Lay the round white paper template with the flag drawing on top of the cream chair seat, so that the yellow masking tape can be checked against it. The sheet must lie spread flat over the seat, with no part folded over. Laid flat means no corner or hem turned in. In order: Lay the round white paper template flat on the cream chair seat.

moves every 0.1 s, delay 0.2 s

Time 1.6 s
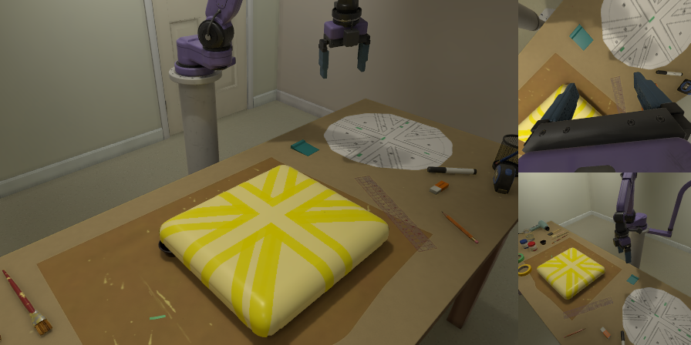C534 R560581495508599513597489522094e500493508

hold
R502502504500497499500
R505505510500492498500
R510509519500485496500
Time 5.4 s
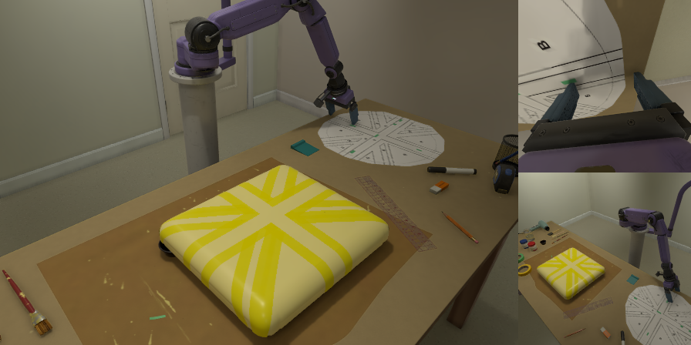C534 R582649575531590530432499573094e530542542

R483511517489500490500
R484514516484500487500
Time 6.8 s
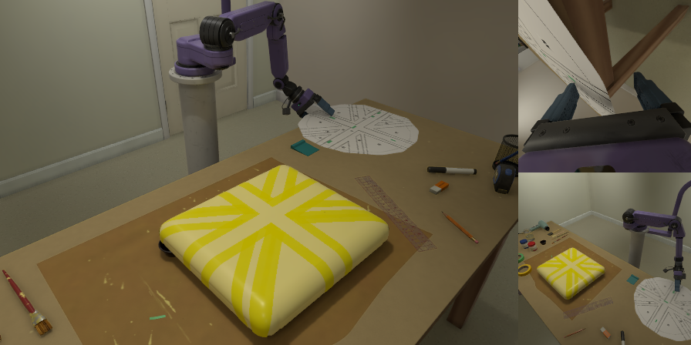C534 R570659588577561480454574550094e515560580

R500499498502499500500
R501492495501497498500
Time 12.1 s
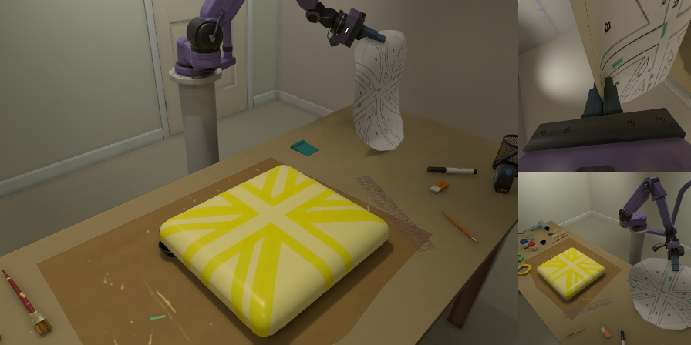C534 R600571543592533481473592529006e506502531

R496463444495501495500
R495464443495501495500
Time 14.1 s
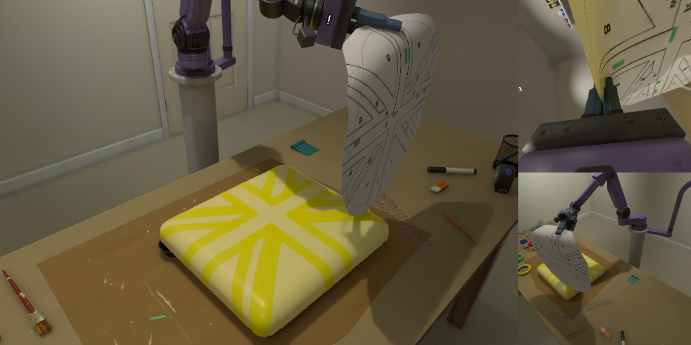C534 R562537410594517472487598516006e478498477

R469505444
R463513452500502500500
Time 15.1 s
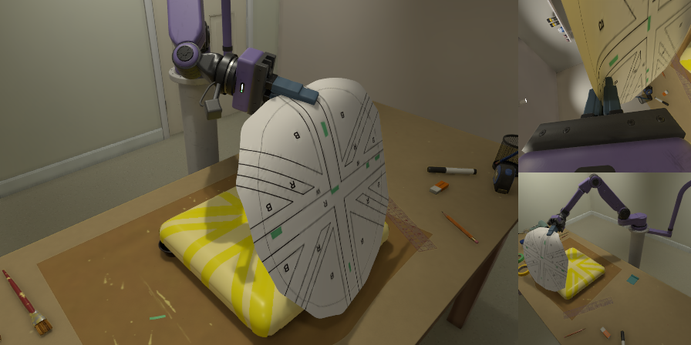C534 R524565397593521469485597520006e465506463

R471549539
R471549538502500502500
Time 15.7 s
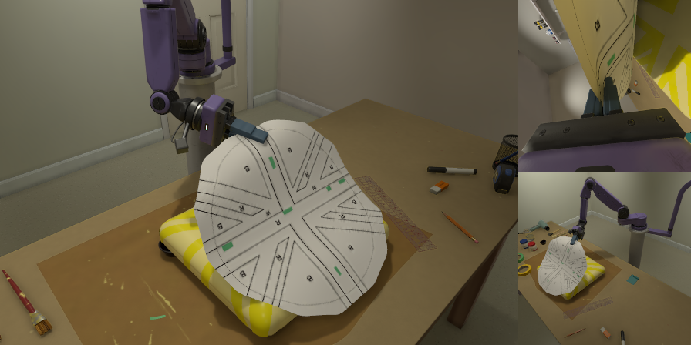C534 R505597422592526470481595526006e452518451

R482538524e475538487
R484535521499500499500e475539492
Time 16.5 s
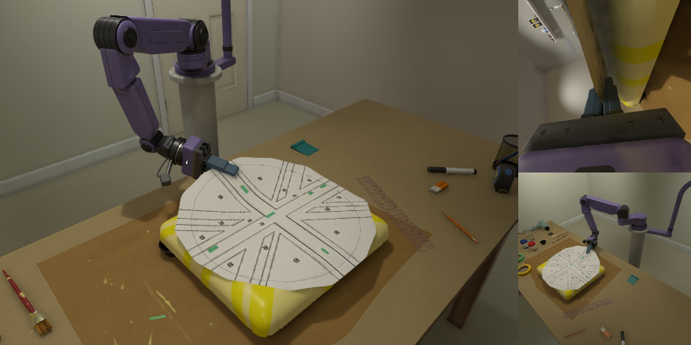C534 R491627441592523470483596522006e432549444

hold
hold
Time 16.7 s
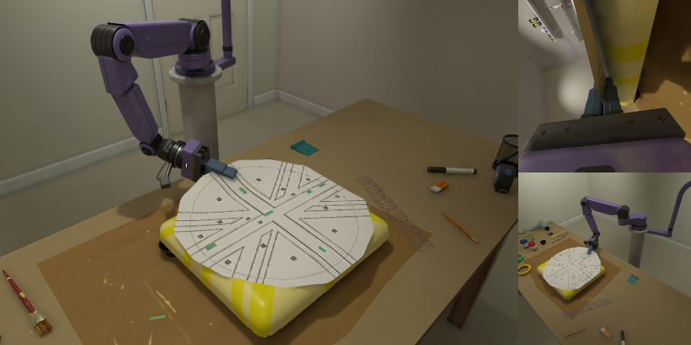C534 R491629442592523470483596522006e431550444

hold
R500500500500500500518
hold
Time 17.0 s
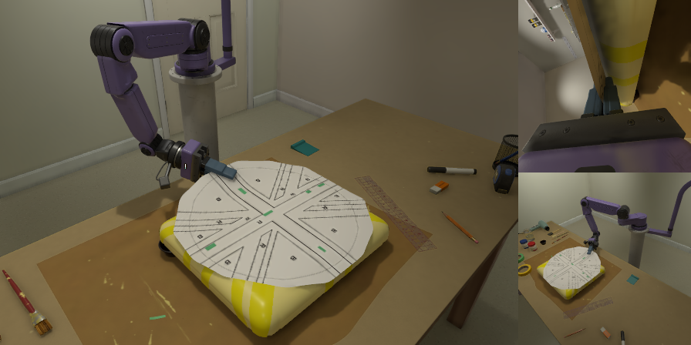C534 R490629442592524470483596522006e431550444

hold
hold
hold
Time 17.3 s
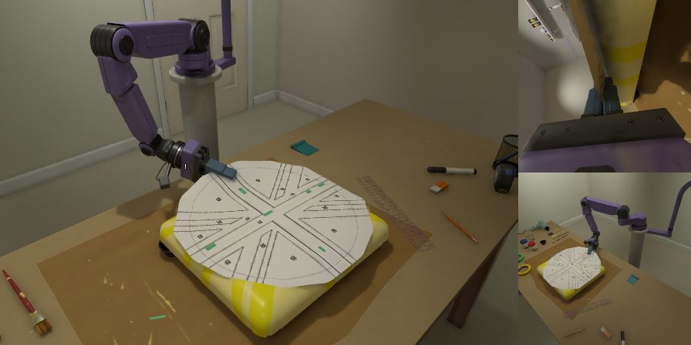C534 R490629442592524470483596522020e431550444

hold
R496500501500500500504
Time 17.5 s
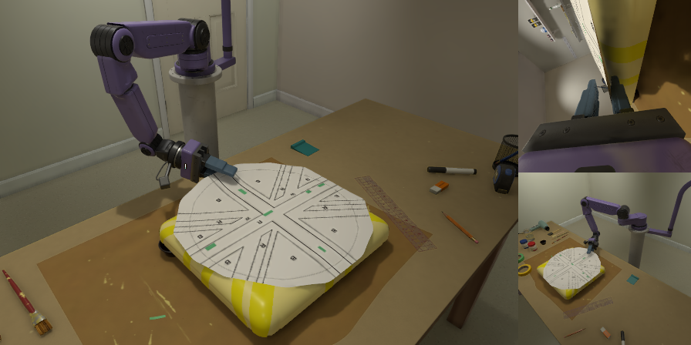C534 R490629442592524470483596522024e431550444

R489500503
R482500506500500499507e478500511
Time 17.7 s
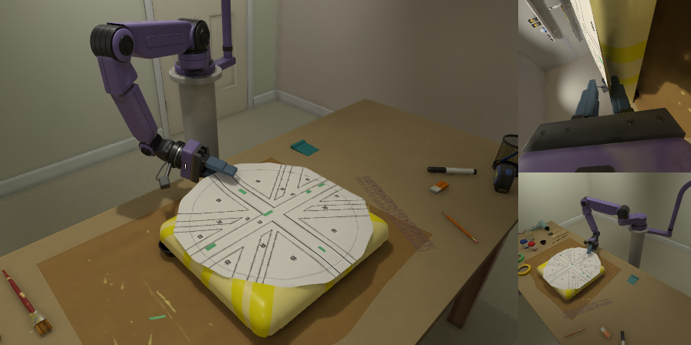C534 R490629442592524470483596522028e431550444

R476500508e472500516
R473500507500499500514e472497518
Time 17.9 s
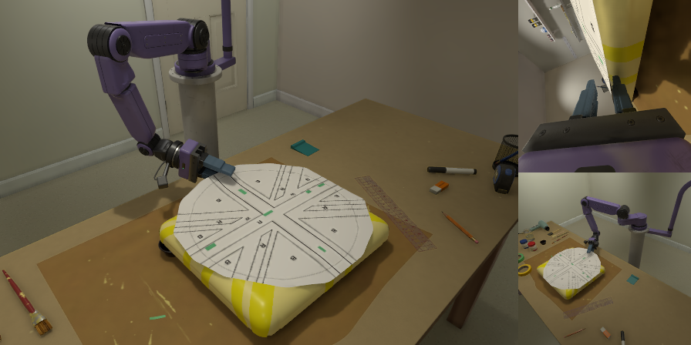C534 R487629443592523470483596522036e426550446

R470498503e474494519
R469496497500500500531e479492518
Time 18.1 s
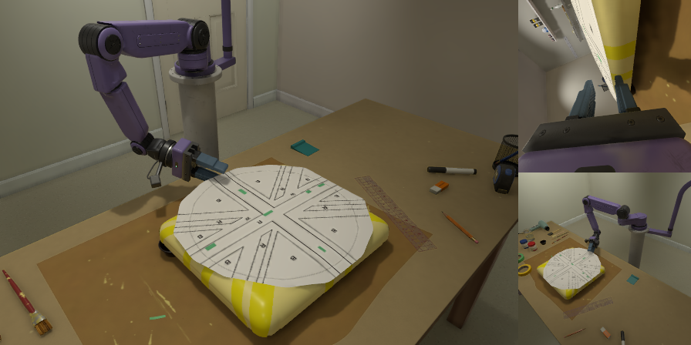C534 R482629444593523470484596522048e419550450

R467494491e484490516
R470494489500500500516e489491512
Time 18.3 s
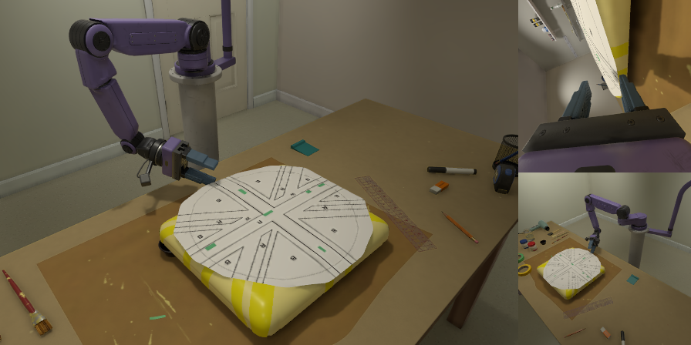C534 R475628445593523470483596522063e415548454

R477495490e494494509
R486497494e498497506
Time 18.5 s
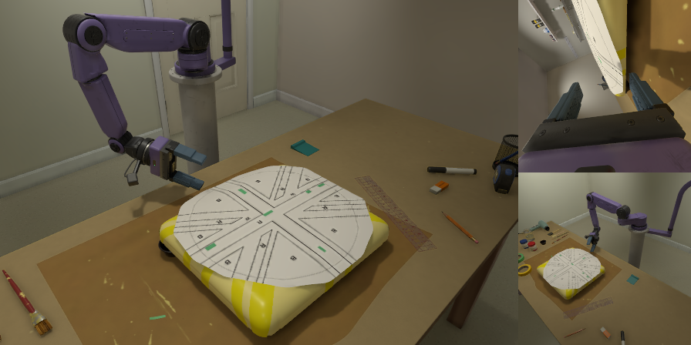C534 R468627442593523470483596522093e412546457

R495499497
hold
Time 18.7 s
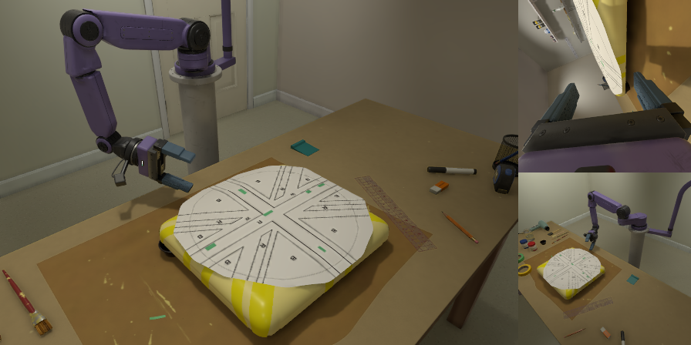C534 R463626440593523470483596522094e411545459

R500500500
hold
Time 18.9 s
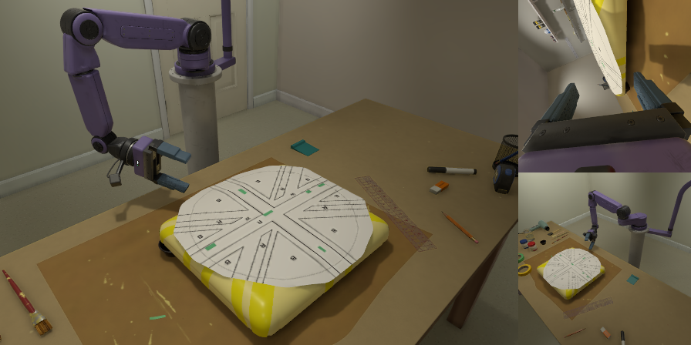C534 R462626440593523470483596522094e411545459

hold
hold
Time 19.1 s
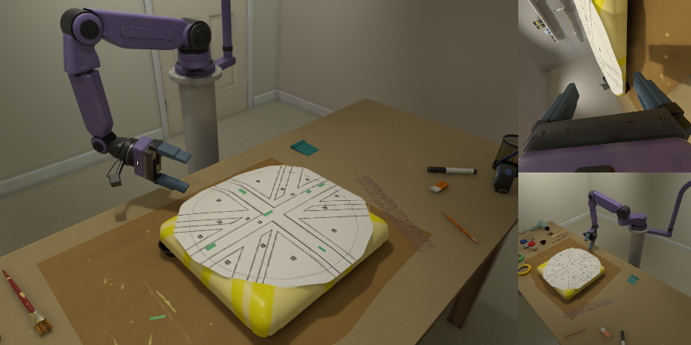C534 R462626440593523470483596522094e411545459

hold
hold
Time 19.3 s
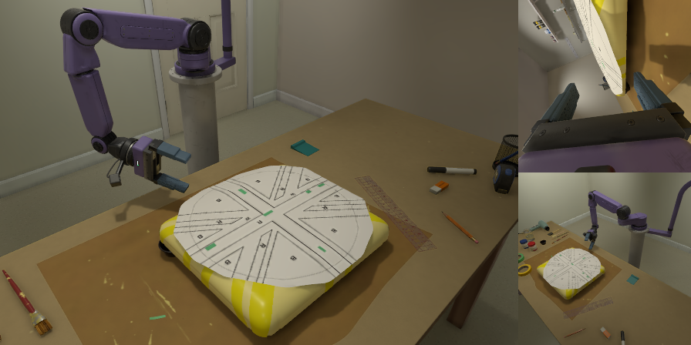C534 R462626440593523470483596522094e411545459

hold
hold
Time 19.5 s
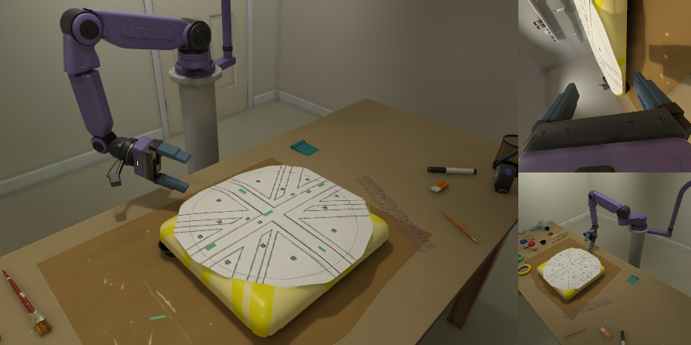C534 R462626440593523470483596522094e411545459

hold
hold
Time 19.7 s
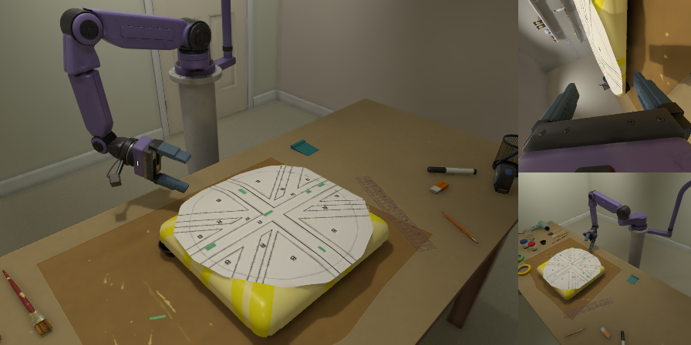C534 R462626440593523470483596522094e411545459

done
